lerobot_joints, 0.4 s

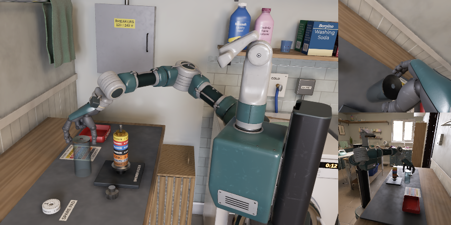R joints 112 21 -97 93 80 -67 57, 579 79 137, 0 0 -100, 94 35 0, 72, tips 16 3 125, 24 90 126, 6 89 126, -10 41 60, -22 40 54. Torso joints 590. Base. Camera -74 754 580, 41 -84 -34, -89 -45 5
{"j1.pos": 111.8, "j2.pos": 20.7, "j3.pos": -97.2, "j4.pos": 93.2, "j5.pos": 79.9, "j6.pos": -67.4, "j7.pos": 57.3, "grip.pos": 75, "thumb_x.pos": 15.5, "thumb_y.pos": 3.0, "thumb_z.pos": 124.6, "index_x.pos": 23.7, "index_y.pos": 90.1, "index_z.pos": 125.6, "middle_x.pos": 6.3, "middle_y.pos": 89.2, "middle_z.pos": 125.8, "ring_x.pos": -9.9, "ring_y.pos": 41.5, "ring_z.pos": 59.9, "little_x.pos": -21.8, "little_y.pos": 40.2, "little_z.pos": 54.3, "t1.pos": 589.8, "forward.pos": 0.0, "left.pos": 0.0, "turn_left.pos": 0.0}

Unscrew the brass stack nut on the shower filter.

{"j1.pos": 113.2, "j2.pos": 20.6, "j3.pos": -95.9, "j4.pos": 92.5, "j5.pos": 81.6, "j6.pos": -69.4, "j7.pos": 57.1, "grip.pos": 75, "thumb_x.pos": 15.5, "thumb_y.pos": 2.9, "thumb_z.pos": 124.6, "index_x.pos": 23.4, "index_y.pos": 89.6, "index_z.pos": 125.5, "middle_x.pos": 6.3, "middle_y.pos": 90.4, "middle_z.pos": 125.8, "ring_x.pos": -9.9, "ring_y.pos": 40.8, "ring_z.pos": 64.2, "little_x.pos": -21.5, "little_y.pos": 39.7, "little_z.pos": 58.4, "t1.pos": 589.8, "forward.pos": 0.0, "left.pos": -0.1, "turn_left.pos": 0.0}
